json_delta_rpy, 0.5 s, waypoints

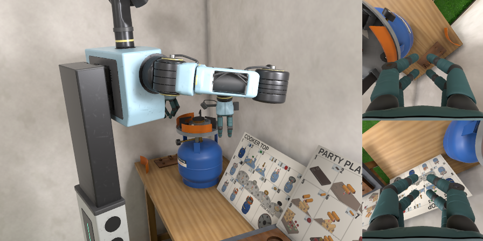R 383 -118 1041, 3 5 -100, 65 76 6, 15, tips 19 -16 131, 19 15 131, -19 15 131, -19 -15 131. L 391 298 1021, 2 -2 -100, -48 88 -3, 14, tips 19 15 131, 19 -15 131, -19 -15 131, -19 15 131. Base. Camera -391 -957 1466, 53 79 -31, 82 -57 -5

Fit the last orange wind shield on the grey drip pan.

{"right": {"position": {"x": 0.0, "y": 0.3, "z": 0.0}, "rotation": {"roll": -0.1, "pitch": 0.0, "yaw": 0.0}, "grip": 0.14, "thumb": {"thumb_x": 0.0, "thumb_y": -0.2, "thumb_z": 0.0}, "index": {"index_x": 0.0, "index_y": 0.1, "index_z": 0.0}, "middle": {"middle_x": 0.0, "middle_y": 0.4, "middle_z": 0.1}, "ring": {"ring_x": 0.0, "ring_y": -0.4, "ring_z": 0.0}}, "left": {"position": {"x": -74.3, "y": 120.9, "z": -154.7}, "rotation": {"roll": 0.9, "pitch": 0.9, "yaw": 34.6}, "thumb": {"thumb_x": 0.0, "thumb_y": 0.1, "thumb_z": 0.0}, "index": {"index_x": 0.0, "index_y": -0.1, "index_z": 0.0}, "middle": {"middle_x": 0.0, "middle_y": -0.7, "middle_z": 0.1}, "ring": {"ring_x": 0.0, "ring_y": 0.3, "ring_z": 0.0}}, "base": {"forward": 0.1, "left": 0.1, "turn_left": 0.0}}
